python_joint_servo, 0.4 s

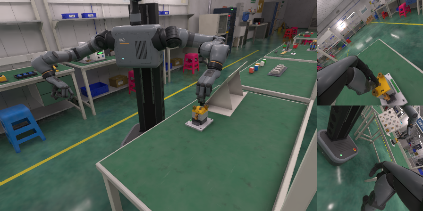R joints -18 68 16 125 98 -82 -82, 399 -367 761, 24 -11 -96, -16 98 -15, 36, tips 17 10 114, 27 82 115, 6 44 74, -13 40 67. L joints -49 66 43 135 87 -55 -12, 385 421 818, 4 -3 -100, -91 41 -5, 6, tips 16 -34 124, 24 -57 126, 6 -58 124, -14 -43 56. Torso joints 502. Base. Camera 1133 427 1163, -85 -25 -46, -25 97 -5
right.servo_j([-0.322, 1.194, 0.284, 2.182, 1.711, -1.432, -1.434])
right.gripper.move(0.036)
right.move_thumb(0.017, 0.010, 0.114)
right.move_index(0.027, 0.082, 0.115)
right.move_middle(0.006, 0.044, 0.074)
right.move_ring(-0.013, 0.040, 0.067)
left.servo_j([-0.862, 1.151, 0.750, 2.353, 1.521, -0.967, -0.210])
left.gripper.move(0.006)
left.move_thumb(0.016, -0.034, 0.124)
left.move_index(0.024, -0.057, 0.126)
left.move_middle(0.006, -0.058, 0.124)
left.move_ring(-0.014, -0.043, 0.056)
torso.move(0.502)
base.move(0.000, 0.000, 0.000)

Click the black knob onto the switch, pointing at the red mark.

right.move_thumb(0.017, 0.011, 0.114)
right.move_middle(0.006, 0.044, 0.075)
left.servo_j([-0.864, 1.150, 0.723, 2.359, 1.489, -0.944, -0.181])
left.gripper.move(0.000)
left.move_thumb(0.021, -0.057, 0.116)
left.move_index(0.023, -0.043, 0.120)
left.move_middle(0.006, -0.048, 0.120)
